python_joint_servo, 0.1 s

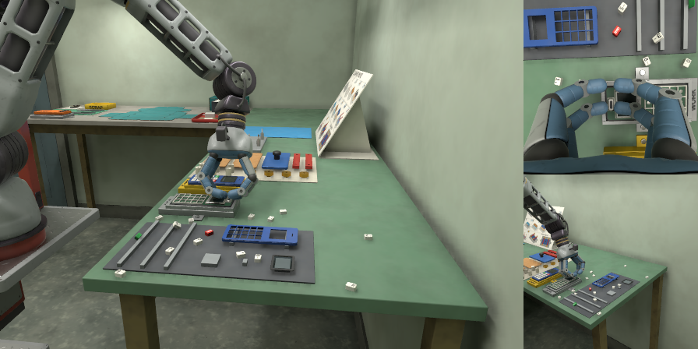R joints -17 25 109 -28 58 -144, 809 46 854, 0 -42 -91, -100 2 -1, 8, tips 18 -12 131, 18 12 131, -18 12 130, -18 -12 131. Torso joints 263. Base. Camera 964 -663 1141, -11 95 -31, 99 12 0
arm.servo_j([-0.297, 0.431, 1.898, -0.490, 1.004, -2.521])
arm.gripper.move(0.008)
arm.move_thumb(0.018, -0.012, 0.131)
arm.move_index(0.018, 0.012, 0.131)
arm.move_middle(-0.018, 0.012, 0.130)
arm.move_ring(-0.018, -0.012, 0.131)
torso.move(0.263)
base.move(0.000, 0.000, 0.000)

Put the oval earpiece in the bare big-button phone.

arm.gripper.move(0.011)
arm.move_thumb(0.018, -0.013, 0.131)
arm.move_index(0.018, 0.013, 0.131)
arm.move_middle(-0.018, 0.014, 0.130)
arm.move_ring(-0.018, -0.013, 0.131)
